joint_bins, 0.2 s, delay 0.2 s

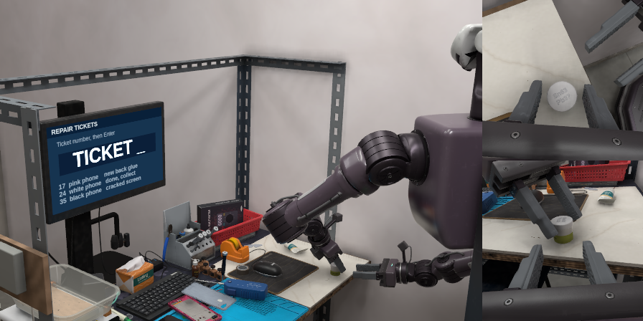R joints 19 17 -60 64 -6 23 -158, 499 99 31, 49 86 -15, 87 -49 0, 46. L joints 31 41 -45 78 -55 -9 -158, 535 161 40, 24 -52 -82, -95 -31 -8, 48. Torso joints 773. Camera -1103 719 850, 95 -14 -26, -14 -99 2

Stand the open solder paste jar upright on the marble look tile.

133 122 124 120 131 129 130 108 152 115 109 118 102 107 134 111 128
